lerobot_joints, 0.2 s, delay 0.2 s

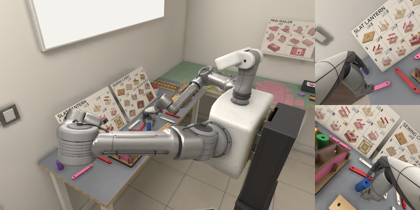R joints 67 52 -92 117 28 -63 92, 623 -126 860, 0 0 -100, 99 13 0, 28, tips 14 20 134, 16 81 135, 7 47 80, -11 43 72. L joints 89 78 -100 99 -113 45 -118, 653 349 972, 1 0 -100, -99 -12 -1, 24, tips 14 -23 134, 17 -78 135, 7 -47 80, -11 -43 72. Torso joints 731. Base. Camera -120 757 1720, 52 -68 -52, -79 -61 2
{"right_j1.pos": 66.7, "right_j2.pos": 52.5, "right_j3.pos": -92.2, "right_j4.pos": 116.5, "right_j5.pos": 27.7, "right_j6.pos": -63.0, "right_j7.pos": 92.0, "right_grip.pos": 27, "right_thumb_x.pos": 13.6, "right_thumb_y.pos": 20.1, "right_thumb_z.pos": 134.2, "right_index_x.pos": 16.4, "right_index_y.pos": 81.1, "right_index_z.pos": 135.2, "right_middle_x.pos": 6.6, "right_middle_y.pos": 46.7, "right_middle_z.pos": 80.1, "right_ring_x.pos": -11.0, "right_ring_y.pos": 43.5, "right_ring_z.pos": 71.6, "left_j1.pos": 89.2, "left_j2.pos": 77.7, "left_j3.pos": -100.1, "left_j4.pos": 99.3, "left_j5.pos": -113.3, "left_j6.pos": 45.1, "left_j7.pos": -118.0, "left_grip.pos": 23, "left_thumb_x.pos": 14.0, "left_thumb_y.pos": -22.6, "left_thumb_z.pos": 133.8, "left_index_x.pos": 16.7, "left_index_y.pos": -78.3, "left_index_z.pos": 135.4, "left_middle_x.pos": 6.9, "left_middle_y.pos": -47.0, "left_middle_z.pos": 80.1, "left_ring_x.pos": -10.5, "left_ring_y.pos": -43.0, "left_ring_z.pos": 71.6, "t1.pos": 731.4, "forward.pos": 0.0, "left.pos": 0.0, "turn_left.pos": 0.0}

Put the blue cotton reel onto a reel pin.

{"right_j1.pos": 66.7, "right_j2.pos": 52.5, "right_j3.pos": -92.2, "right_j4.pos": 116.5, "right_j5.pos": 27.7, "right_j6.pos": -63.0, "right_j7.pos": 92.0, "right_grip.pos": 17, "right_thumb_x.pos": 15.1, "right_thumb_y.pos": 27.7, "right_thumb_z.pos": 134.2, "right_index_x.pos": 16.6, "right_index_y.pos": 74.5, "right_index_z.pos": 135.3, "right_middle_x.pos": 6.5, "right_middle_y.pos": 46.7, "right_middle_z.pos": 80.2, "right_ring_x.pos": -11.0, "right_ring_y.pos": 42.9, "right_ring_z.pos": 70.8, "left_j1.pos": 89.2, "left_j2.pos": 77.7, "left_j3.pos": -100.1, "left_j4.pos": 99.3, "left_j5.pos": -113.3, "left_j6.pos": 45.1, "left_j7.pos": -117.9, "left_grip.pos": 23, "left_thumb_x.pos": 13.4, "left_thumb_y.pos": -22.8, "left_thumb_z.pos": 133.7, "left_index_x.pos": 16.7, "left_index_y.pos": -78.1, "left_index_z.pos": 135.4, "left_middle_x.pos": 6.9, "left_middle_y.pos": -47.1, "left_middle_z.pos": 80.3, "left_ring_x.pos": -10.5, "left_ring_y.pos": -43.0, "left_ring_z.pos": 71.6, "t1.pos": 731.4, "forward.pos": 0.0, "left.pos": 0.0, "turn_left.pos": 0.0}
